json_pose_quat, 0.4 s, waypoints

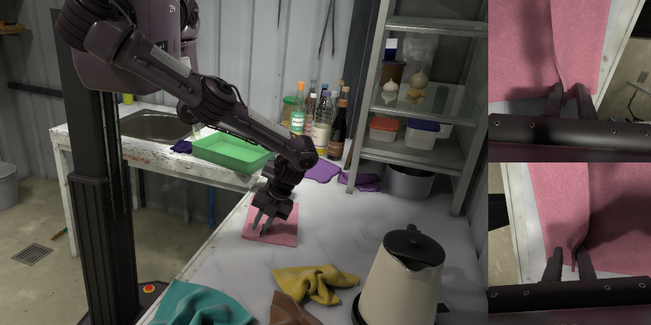R 418 6 27, -33 -3 -94, 94 8 -34, 20. L 402 203 26, -34 -3 -94, -94 -7 34, 20. Camera 589 -929 676, -22 88 -42, 96 26 5
{"right": {"position": [0.418, 0.006, 0.027], "rotation": [0.115, -0.668, -0.724, 0.125], "gripper": 0.020}, "left": {"position": [0.402, 0.203, 0.026], "rotation": [0.127, 0.723, -0.669, -0.115], "gripper": 0.020}}

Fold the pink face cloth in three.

{"right": {"position": [0.425, 0.005, 0.029], "rotation": [0.093, -0.672, -0.728, 0.100]}, "left": {"position": [0.410, 0.204, 0.026], "rotation": [0.105, 0.726, -0.672, -0.096]}}
